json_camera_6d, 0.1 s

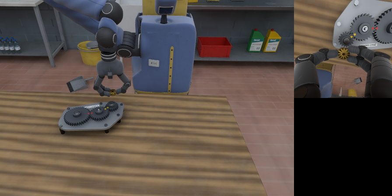R -153 -21 981, 0 79 62, -100 5 -6, 23, tips 0 -24 158, 15 21 160, -15 21 160. Base. Camera 1546, 0 -79 -61
{"arm": {"position": [-0.153, -0.021, 0.981], "rotation": [0.081, 0.614, -0.785, -0.997, 0.052, -0.063], "gripper": 0.023, "thumb": [0.000, -0.024, 0.158], "index": [0.015, 0.021, 0.160], "middle": [-0.015, 0.021, 0.160]}, "base": [0.000, 0.000, 0.000]}

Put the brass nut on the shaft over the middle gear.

{"arm": {"position": [-0.187, 0.007, 0.949], "rotation": [0.320, 0.581, -0.749, -0.947, 0.183, -0.263], "gripper": 0.008, "thumb": [0.000, -0.015, 0.154], "index": [0.015, 0.013, 0.156], "middle": [-0.015, 0.013, 0.156]}, "base": [0.000, 0.000, 0.000]}
